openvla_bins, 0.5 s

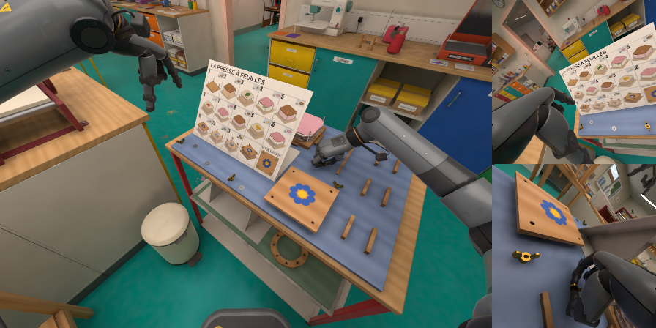R 279 2 693, -5 54 84, -100 -1 -6, 2, tips 16 32 107, 25 56 108, 6 45 64, -14 43 56. L -196 -169 443, 0 68 73, -18 72 -67, 71, tips 17 13 122, 29 -106 123, 6 -44 75, -13 -40 67. Base. Head 0 47. Camera 520, 0 -68 -73

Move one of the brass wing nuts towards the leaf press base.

128 128 128 128 128 128 54 129 118 129 130 140 128 128 128 132 128 127 132 128 128 128 128 128 128 189 128 128 128 128 128 128 128 128 128 128 128 128 128 128 128 128 128
